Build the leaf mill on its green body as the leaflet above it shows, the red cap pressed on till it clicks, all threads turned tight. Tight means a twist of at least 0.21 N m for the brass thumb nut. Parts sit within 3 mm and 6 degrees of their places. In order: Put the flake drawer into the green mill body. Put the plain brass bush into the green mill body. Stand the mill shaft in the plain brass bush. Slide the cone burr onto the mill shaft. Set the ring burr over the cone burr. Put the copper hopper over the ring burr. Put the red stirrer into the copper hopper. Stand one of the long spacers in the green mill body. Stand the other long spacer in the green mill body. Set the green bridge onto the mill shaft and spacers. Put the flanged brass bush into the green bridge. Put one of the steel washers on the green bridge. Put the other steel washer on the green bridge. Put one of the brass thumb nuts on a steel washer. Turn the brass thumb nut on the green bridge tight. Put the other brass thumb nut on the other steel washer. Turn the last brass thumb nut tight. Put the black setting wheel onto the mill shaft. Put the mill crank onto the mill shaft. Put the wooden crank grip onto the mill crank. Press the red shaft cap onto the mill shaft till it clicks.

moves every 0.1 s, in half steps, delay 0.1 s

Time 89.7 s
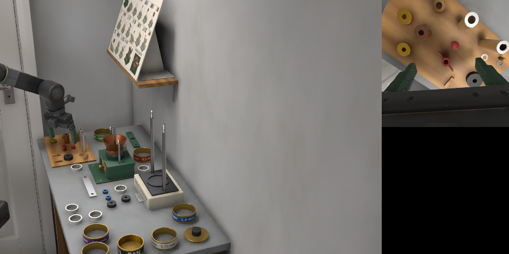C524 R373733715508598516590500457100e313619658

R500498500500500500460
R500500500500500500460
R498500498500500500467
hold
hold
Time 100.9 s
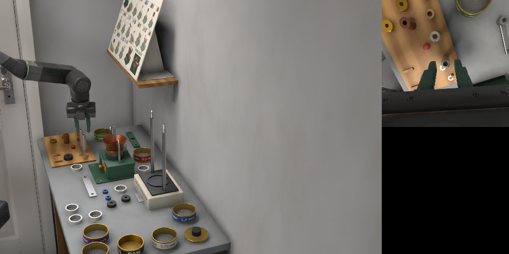C524 R395723714497598521599500514032e324622660

R498532498
R498518498
R498508498
hold
hold
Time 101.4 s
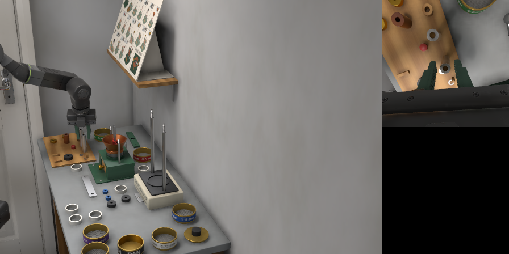C524 R394729714497598521599501514032e327624662

hold
R498498500500500498468
hold
R498498498500500500500
hold
hold
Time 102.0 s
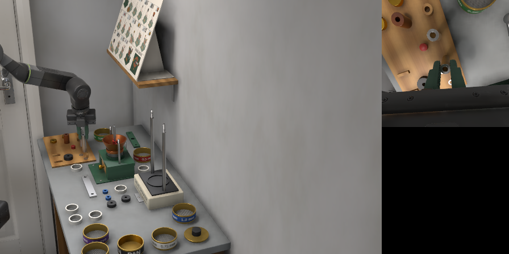C524 R394729714497598520599500514016e327624662

R498498500
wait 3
R498488498
R498474498
R502450498
R506432495
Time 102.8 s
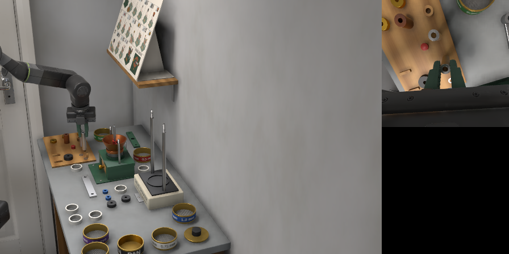C524 R395723714497598520599500514016e325623661

R519422486
R534420476
R547424467
R556432462
R560438460
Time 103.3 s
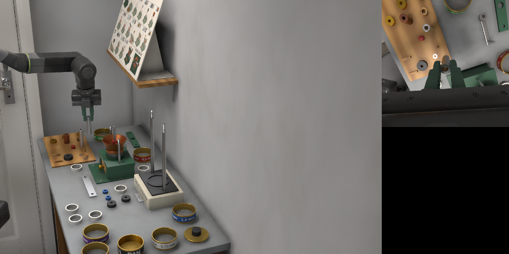C524 R405703707497598521599500514016e325622656

R560438458
R560438458
R560440460
R555444464
R545452469
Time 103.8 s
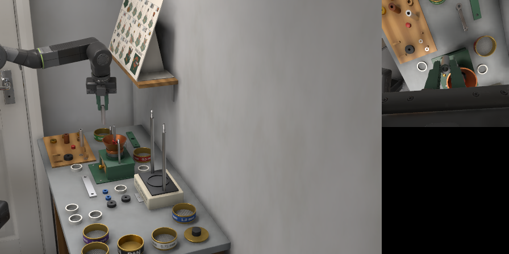C524 R422686695497598521599500514016e335625656

R528478479
R511504491
hold
hold
hold
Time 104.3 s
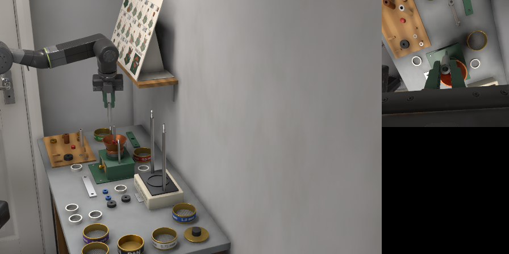C524 R426685693497598520599500514016e338626656

R498508498
R498518498
R500520498
R500518500
R498514500
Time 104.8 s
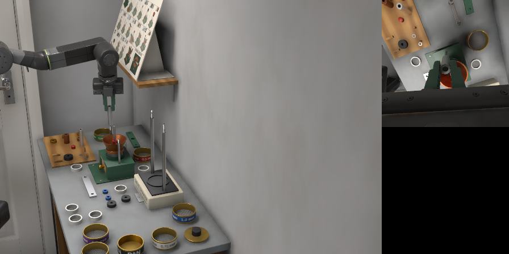C524 R427689693497598520599500514016e339627656

R496508500
hold
hold
hold
R498506498
R498512498
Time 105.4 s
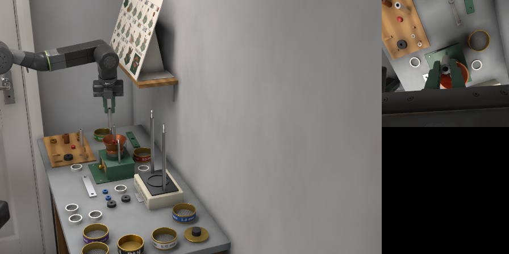C524 R426690693497598520599500514016e338626656

R500514498
R498512500
R498510500
R498506500
R498504498
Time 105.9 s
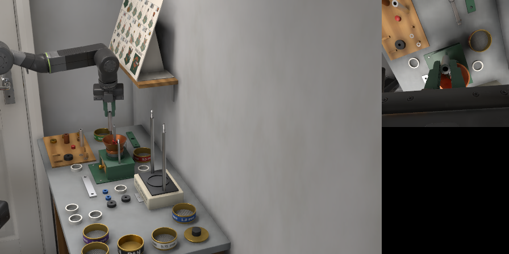C524 R426694693497598520599500514016e339627656

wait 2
R498500498
R498498498
R498500498
R498504500
hold
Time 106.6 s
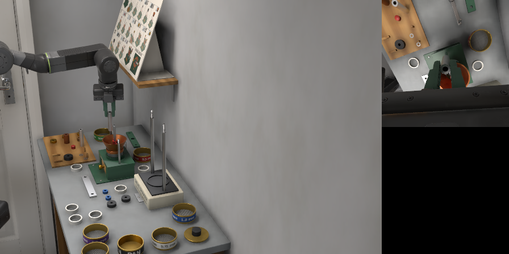C524 R426694693497598520599500514016e339627656

hold
R498498498
hold
R498500498
R498508498
R498520500
R498534500
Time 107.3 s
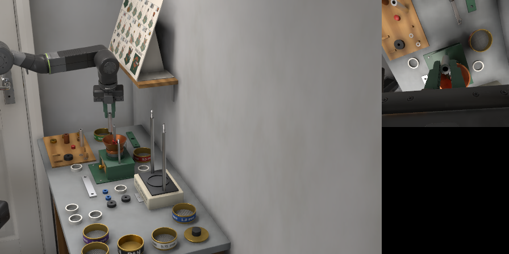C524 R426696692497598521599500514016e339627656

R498546500
R498550500
R498550498
R498546498
R498542498
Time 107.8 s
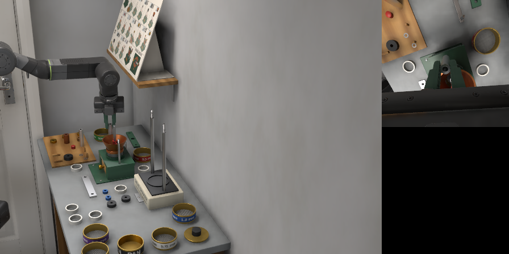C524 R426709693497598520599500514016e341628657

R498530498
R498516498
hold
R500500498
hold
hold
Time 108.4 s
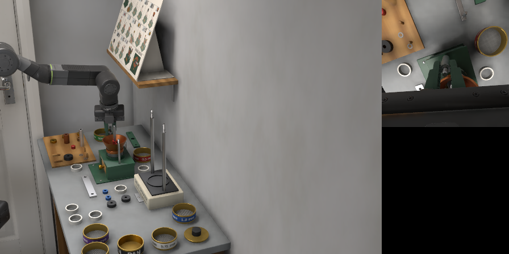C524 R426715693497598521599500514016e343629658

R498500498500500500510
hold
hold
hold
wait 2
R498492500
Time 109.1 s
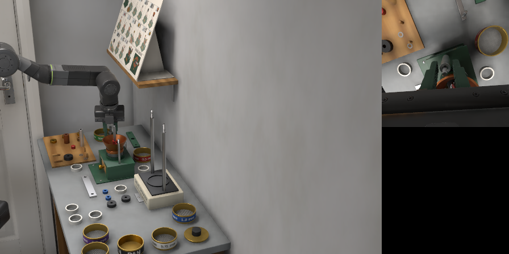C524 R426715692497598520599501514026e343629658

R498480500
R498460500
R498438500
R492422505
R481414514498500498500
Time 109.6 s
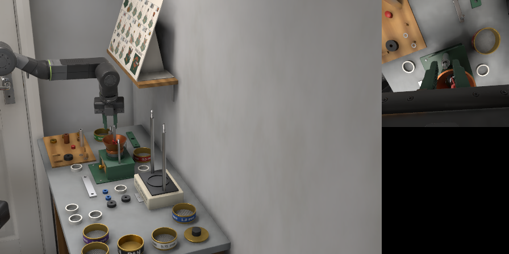C524 R426705693497598520599500514026e341628657

R463436530494500499500
R445480548492500499500
R436518557490500499500
R434540557490500499500
R435548555490500499500
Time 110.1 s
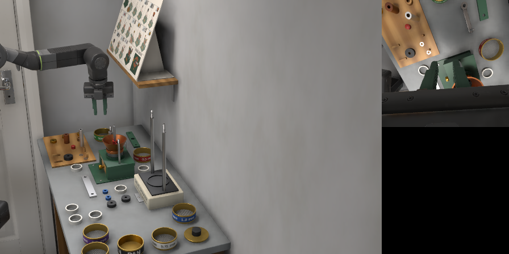C524 R412699706498599512599500513026e330624660

R435550555490500499500
R435550555492500499500
R435548555492500499500
R439546553492500499500
R444542546492500499500
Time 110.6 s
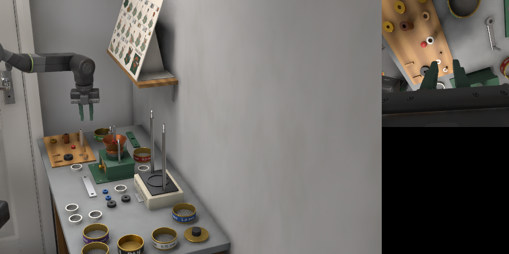C524 R395713721500600503599500513026e325624667

R457536535494500499500
R476526519
R490518505
hold
R498500498500500500500
